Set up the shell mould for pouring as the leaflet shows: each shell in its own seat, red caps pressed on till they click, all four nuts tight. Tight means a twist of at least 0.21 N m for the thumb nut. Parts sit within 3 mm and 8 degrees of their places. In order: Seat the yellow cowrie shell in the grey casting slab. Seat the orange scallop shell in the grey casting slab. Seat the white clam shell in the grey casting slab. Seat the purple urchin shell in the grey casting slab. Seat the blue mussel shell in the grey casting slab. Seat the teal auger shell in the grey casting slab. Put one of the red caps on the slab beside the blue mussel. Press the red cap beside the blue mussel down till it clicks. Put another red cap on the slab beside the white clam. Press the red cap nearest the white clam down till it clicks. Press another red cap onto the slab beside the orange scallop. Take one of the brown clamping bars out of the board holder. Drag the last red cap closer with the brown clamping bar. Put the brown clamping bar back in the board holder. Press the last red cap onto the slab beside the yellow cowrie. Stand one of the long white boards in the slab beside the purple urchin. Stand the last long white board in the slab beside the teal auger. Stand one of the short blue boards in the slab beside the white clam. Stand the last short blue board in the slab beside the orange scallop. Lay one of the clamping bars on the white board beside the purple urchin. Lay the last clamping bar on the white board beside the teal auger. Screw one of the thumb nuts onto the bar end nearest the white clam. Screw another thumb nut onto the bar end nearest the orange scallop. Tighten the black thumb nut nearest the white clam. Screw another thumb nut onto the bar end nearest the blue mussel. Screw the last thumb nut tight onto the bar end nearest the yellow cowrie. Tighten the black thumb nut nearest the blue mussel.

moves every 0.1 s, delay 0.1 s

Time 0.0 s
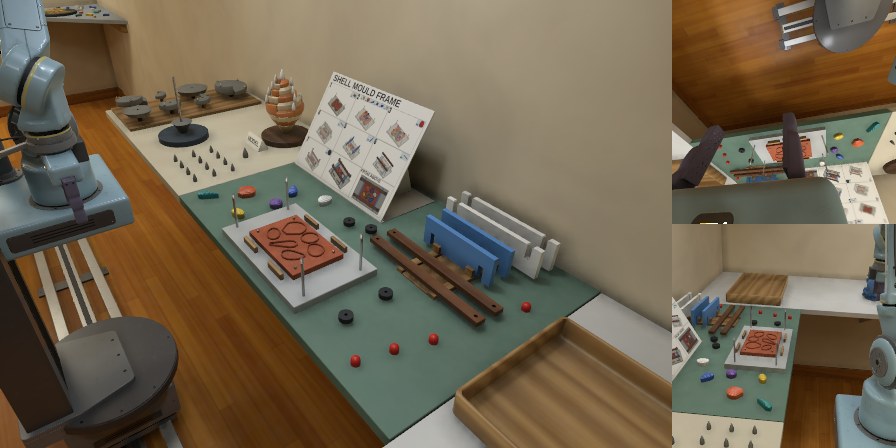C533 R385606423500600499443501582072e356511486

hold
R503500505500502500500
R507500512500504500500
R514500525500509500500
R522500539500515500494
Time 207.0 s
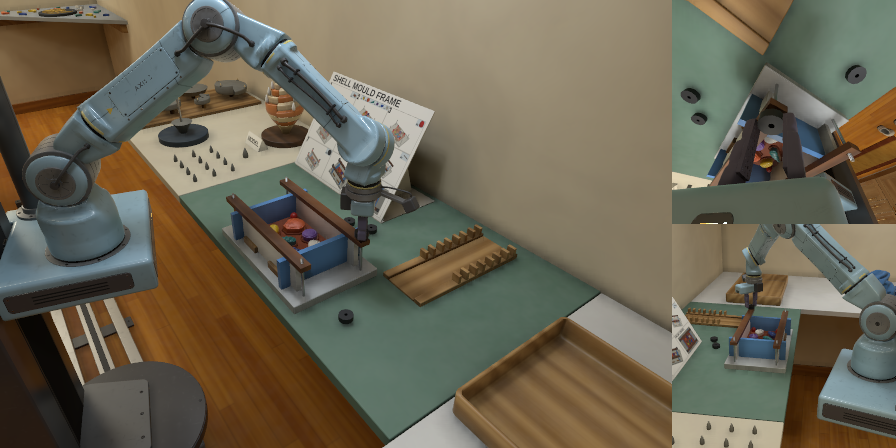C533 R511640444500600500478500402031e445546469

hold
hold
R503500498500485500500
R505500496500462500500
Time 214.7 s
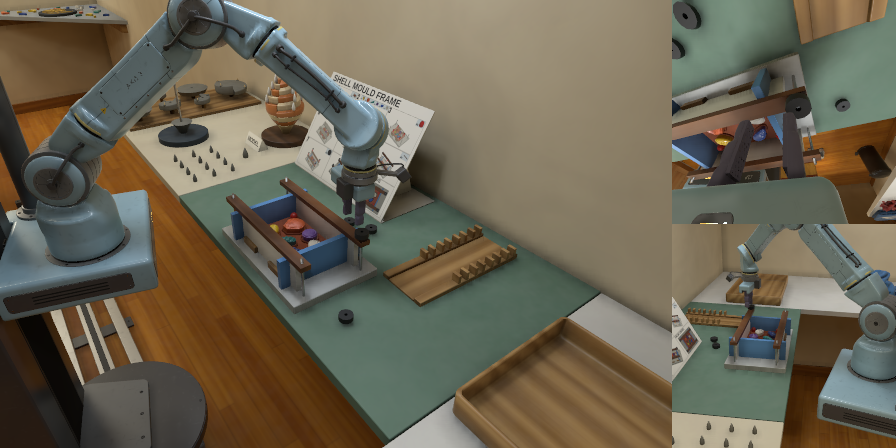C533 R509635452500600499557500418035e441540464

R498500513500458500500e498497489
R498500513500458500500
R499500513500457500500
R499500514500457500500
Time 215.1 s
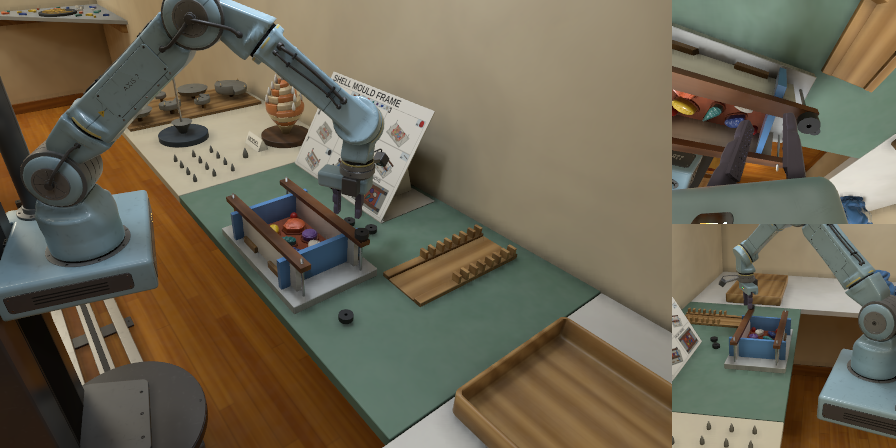C533 R508635458500600499595500468035e440538460

R498500514501458500500
R498499512501458500500
R499499513500457500500
R499500513500458500500
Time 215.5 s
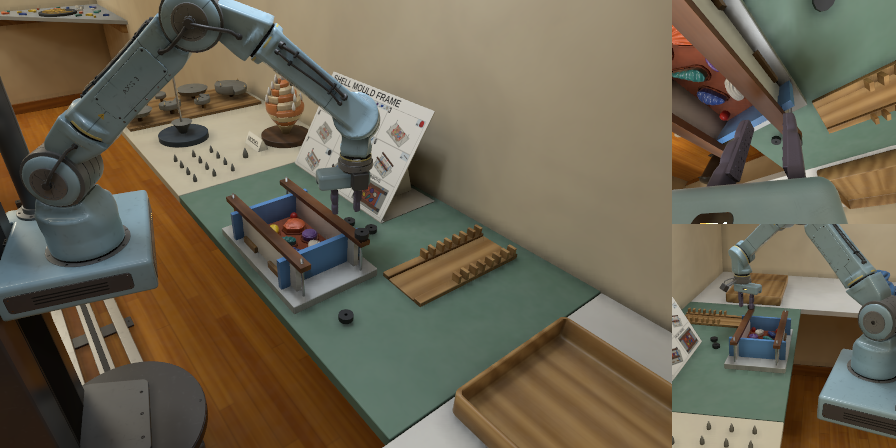C533 R508635464500600500595500533035e440538457

R498500513500458500500
R498500513500458500500e501501490
R498500514500457500500
R499500513500458500500
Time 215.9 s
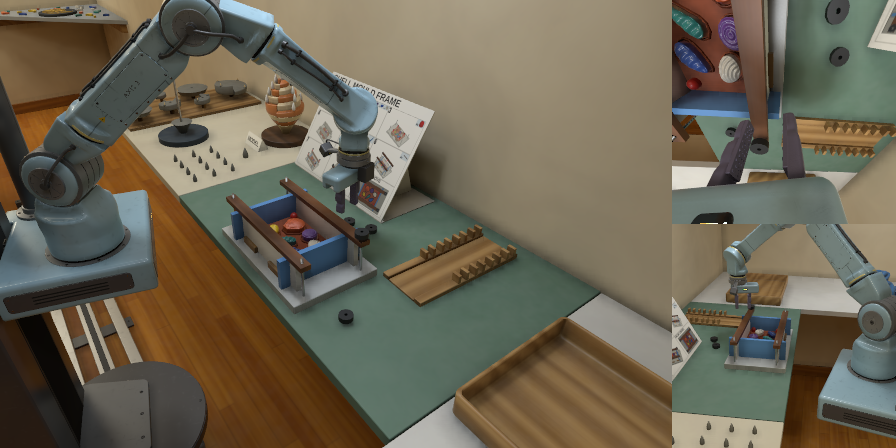C533 R507635470500600499556500583035e440538454

R499500514501458500500
R498500513501457500500
R498500513500457500500
R498500514500457500500
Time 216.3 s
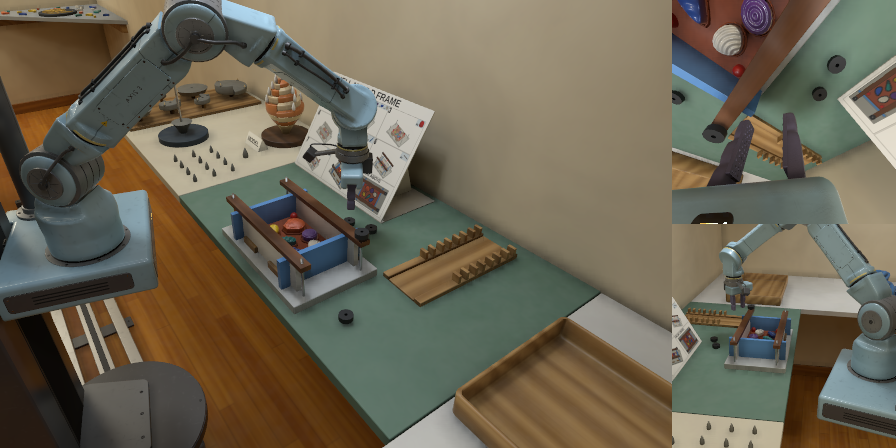C533 R506635476500600500494500600035e441539451

R499500513500458500500
R499500512500458500500
R498500513500458500500e504505493
R498500513500458500500
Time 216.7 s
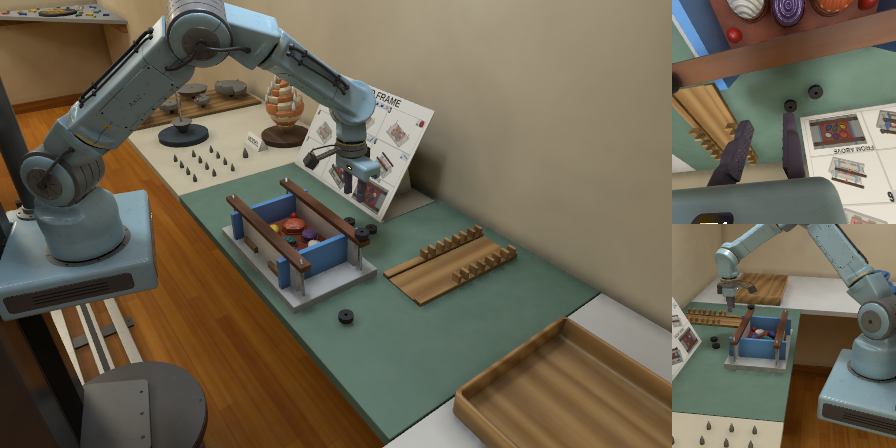C533 R506635481500600499435500576035e443541450

R498500513501458500500
R499500514501458500500
R499500513500457500500
R498505513500457500500
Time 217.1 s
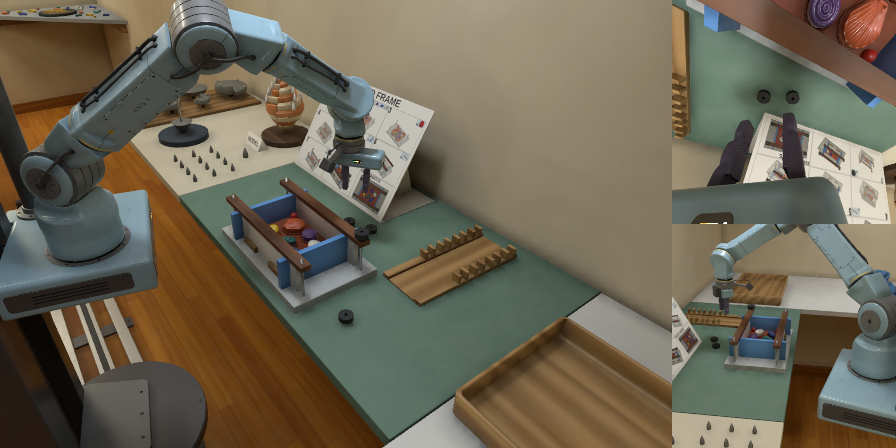C533 R505635487500600500402500522035e444543448

R498514513500458500500
R499524512500459500500e513519496
R499533513501459500500
R499532510501467500500
